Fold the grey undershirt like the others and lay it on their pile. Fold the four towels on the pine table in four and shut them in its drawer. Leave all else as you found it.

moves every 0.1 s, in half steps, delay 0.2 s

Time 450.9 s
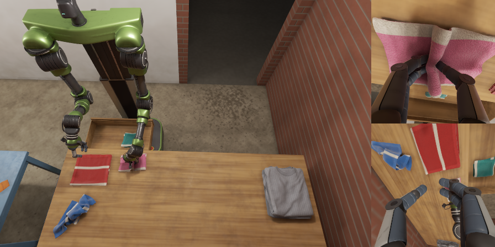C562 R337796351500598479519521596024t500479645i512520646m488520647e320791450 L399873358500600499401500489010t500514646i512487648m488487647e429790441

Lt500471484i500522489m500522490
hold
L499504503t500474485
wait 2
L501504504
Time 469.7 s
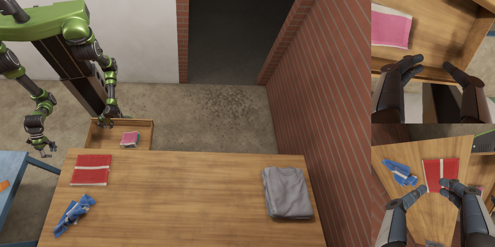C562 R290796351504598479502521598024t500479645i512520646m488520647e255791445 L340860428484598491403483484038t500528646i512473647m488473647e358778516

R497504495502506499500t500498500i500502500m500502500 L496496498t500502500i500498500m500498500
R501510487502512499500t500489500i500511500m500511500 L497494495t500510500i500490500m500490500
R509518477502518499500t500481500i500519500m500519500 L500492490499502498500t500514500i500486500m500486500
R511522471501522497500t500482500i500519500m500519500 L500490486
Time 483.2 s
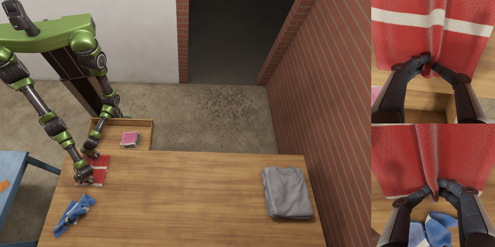C562 R321873321500600493600500501005t500492644i512514645m488513646e294779389 L321873366501598482400501499004t500503642i512486647m488477644e361809460

hold
L501506504
hold
hold
R497504502
hold
hold
hold
R497502502 Lm500509498
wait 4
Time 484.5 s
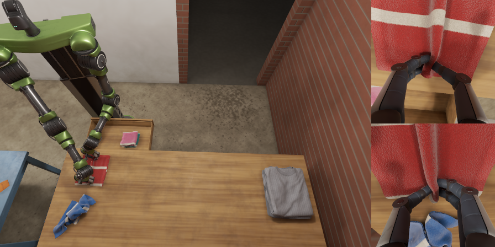C562 R321873321500600493600500501005t500492644i512514645m488513646e295779389 L321873367501598482400501499004t500503643i512486647m488478644e361809459

R497494502e500492500 L498498504e500492500
R497482502e500478500 L498486504e499478498
R497464502e498464501 L498468504e500462500
R497446502e496458505 L501450504t500479488m500509498e500452500
R497434502e494460509 L501436504i500528487e500448500
R498438504e498454504 L501440504t500479487e500448500
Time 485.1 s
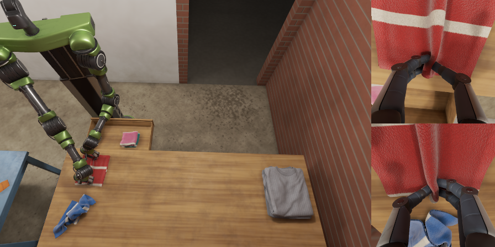C562 R321871321500600493600500501005t500492644i512514645m488513646e294777389 L320871366501598483400501499003t500503642i512486648m488478644e361806459

R499444503e502448499 L499446503t500478487i500529487m500509497e499448498
R498448501e502444496 L499450503e501448497
R498448501e502446496 L498448501e501448497
R498450501e502444496 L499450503t500478486i500530486m500510497e499448498
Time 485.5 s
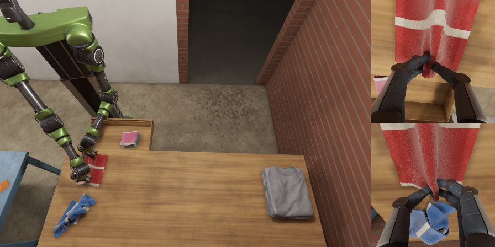C562 R321861322500600493600500501005t500492644i512514645m488513646e293770390 L321861367501598483400501499003t500502643i512486648m488479644e361798460

R498450504e502444496 L499452503e499448498
R499448503e502442496 L499450503e499448498
R499446503e502444496 L499448503e501448497
R498446501e502444496 L499448503e501448497
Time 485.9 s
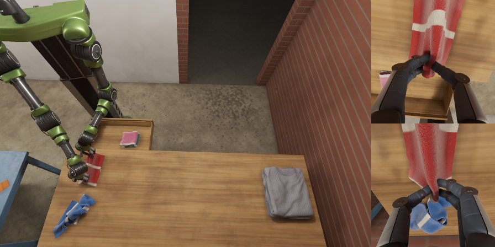C562 R321853321500600493600500501005t500492644i512514645m488513646e293761390 L321853367501598483400501499002t500502643i512486648m488479644e361789460

R498448501e504442495 L499450503e501448497
R498454501e506438491 L499456503e499448496
R498466501e509434484 L499466503e499452496
Re508452487 Le499470496
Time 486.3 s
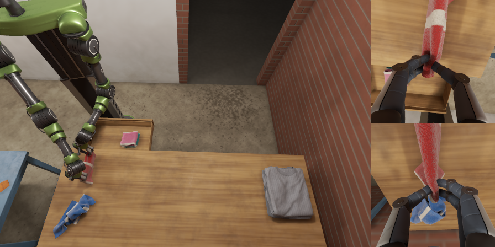C562 R321844321500600493600500501005t500492644i512514645m488513646e293753390 L321844367501598483400501499002t500502643i512486648m488479644e361781460

hold
R498496504
hold
hold
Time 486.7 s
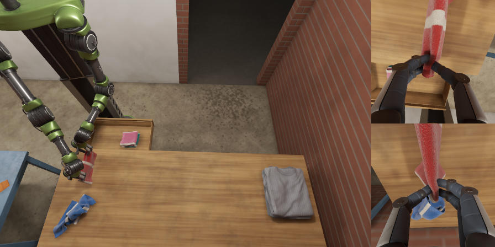C562 R321840321500600493600500501005t500492644i512514645m488513646e294745389 L321840367501598483400501499002t500502643i512486648m488479644e361775460

hold
hold
hold
hold
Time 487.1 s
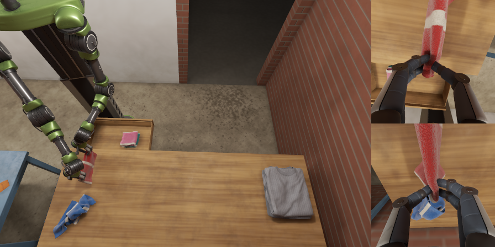C562 R321840321500600493600500501005t500492644i512514645m488513646e294745389 L321840367501598483400501499002t500502643i512486648m488479644e361775460

hold
hold
hold
hold
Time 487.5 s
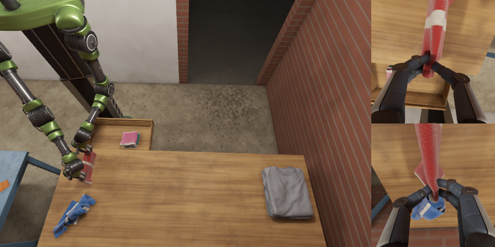C562 R321840321500600493600500501005t500492644i512514645m488513646e294745389 L321840367501598483400501499002t500502643i512486648m488479644e361775460

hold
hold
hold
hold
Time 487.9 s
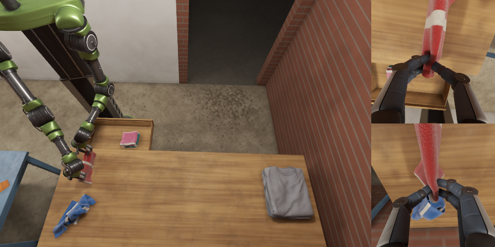C562 R321840321500600493600500501005t500492644i512514645m488513646e294745389 L321840367501598483400501499002t500502643i512486648m488479644e361775460

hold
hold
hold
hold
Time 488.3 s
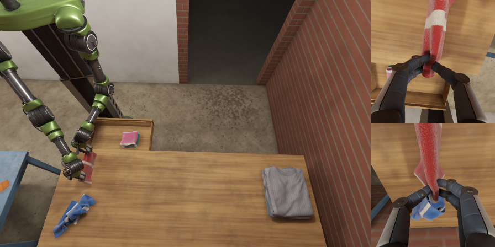C562 R321840321500600493600500501005t500492644i512514645m488513646e294745389 L321840367501598483400501499002t500502643i512486648m488479644e361775460

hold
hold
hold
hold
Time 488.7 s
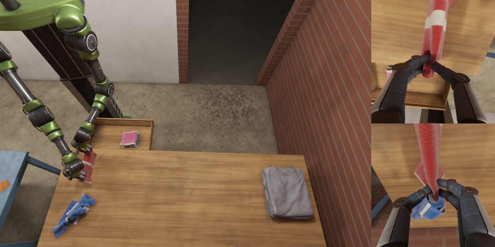C562 R321840321500600493600500501005t500492644i512514645m488513646e294745389 L321840367501598483400501499002t500502643i512486648m488479644e361775460

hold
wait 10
R496498505499504498500 L502498506501504497500
R493496512499506496500 L505498511499506496500
R490498517499510491500 L508498516500510493500
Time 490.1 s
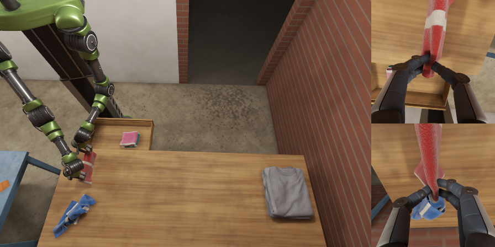C562 R321840321500600493600500501005t500492644i512514645m488513646e294745389 L321840367501598483400501499002t500502643i512486648m488479644e361775460

R489496522499512488500 L510498522500514490500
R486496526498516487500 L512498525499516488500
R487496531498518487500 L515498526498520487500
R485498535498522487500 L519498528499522484500
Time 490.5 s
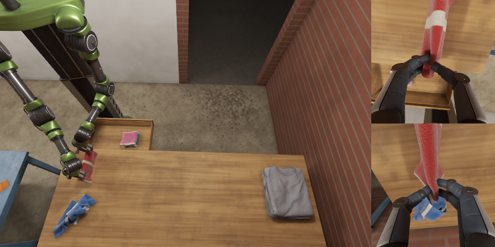C562 R320840323504600493600496496005t500492644i512514645m488513646e290751394 L322840369503598482400504504002t500502643i512486649m488479644e361775461

R483498538499524484500 L521498531499524484500t500478486
R480498542498528482500 L522498533498526482500
R478498546498528482500 L522500536496528483500m500510497
R478500549496530483500 L522500536496530483500
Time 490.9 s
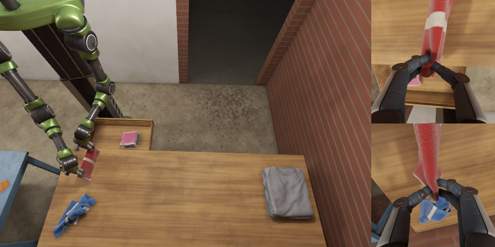C562 R318839329511599491598488484004t500492644i512514645m488513646e284759401 L325840373509598481402513516002t500501643i512486649m488479644e362775464

R476500550494530485500 L522500536496532483500i500531486
R477500552494532485500 L522500536496532483500
R477500552494532485500 L522500533494532485500t500478486
R478500553494532485500 L522500533493530486500i500531485
